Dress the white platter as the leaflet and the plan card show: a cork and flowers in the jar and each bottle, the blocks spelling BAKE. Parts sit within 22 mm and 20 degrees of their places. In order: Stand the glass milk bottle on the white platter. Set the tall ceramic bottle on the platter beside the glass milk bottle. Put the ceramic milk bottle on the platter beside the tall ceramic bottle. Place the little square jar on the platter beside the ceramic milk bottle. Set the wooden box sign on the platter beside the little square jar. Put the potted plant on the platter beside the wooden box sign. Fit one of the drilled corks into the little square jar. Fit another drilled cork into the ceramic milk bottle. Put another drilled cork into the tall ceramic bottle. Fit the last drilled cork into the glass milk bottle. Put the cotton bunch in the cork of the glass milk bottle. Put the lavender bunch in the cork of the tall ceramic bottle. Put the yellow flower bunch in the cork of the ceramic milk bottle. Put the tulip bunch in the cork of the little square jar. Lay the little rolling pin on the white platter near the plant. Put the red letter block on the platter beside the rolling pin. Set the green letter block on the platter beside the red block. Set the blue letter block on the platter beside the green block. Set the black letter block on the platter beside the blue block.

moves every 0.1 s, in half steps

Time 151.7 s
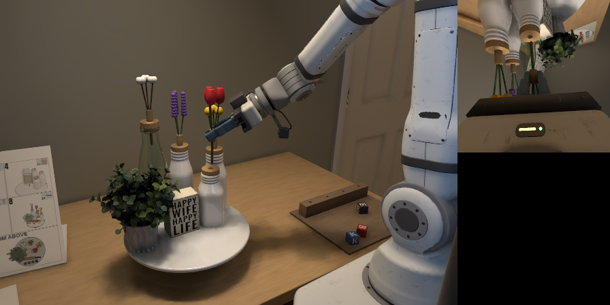C521 R488565445415553499501500400015e578474387

hold
R502506504
R501514506
R500522504497500499500
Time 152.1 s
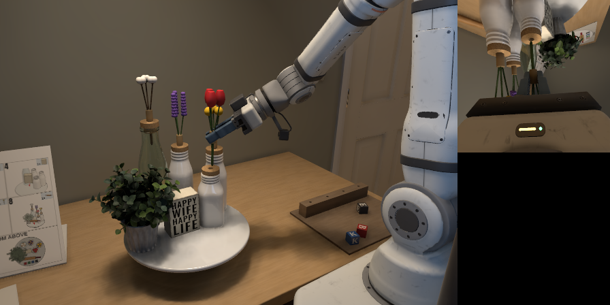C521 R488567446415553499501500400015e577474388

R501526502
R502534499500500500500
R502544499
R500550500
